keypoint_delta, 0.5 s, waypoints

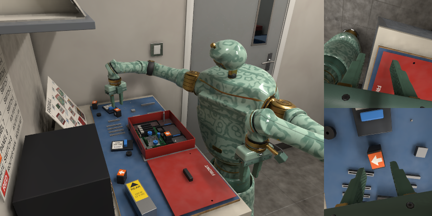R -248 611 1223, 1 100 0, 74 -1 67, 42. L 294 575 617, 0 100 0, -92 0 -38, 44. Base. Camera 703, 0 46 89, 100 -1 0

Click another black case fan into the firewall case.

R497546502497499501496500502 L500500499 B500500500
